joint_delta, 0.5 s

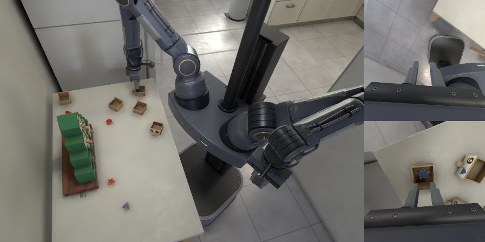R joints 37 27 -39 130 44 14 108, 151 -455 63, -1 1 -100, 64 77 0, 24. L joints -46 -31 -42 130 -41 81 18, 235 322 295, 0 0 -100, 0 -100 0, 25. Torso joints 587. Base. Camera 661 361 1012, -45 -41 -80, -73 67 7

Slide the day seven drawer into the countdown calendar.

R309695286289340855764506 L500500499501499499500500 T501 B500500500
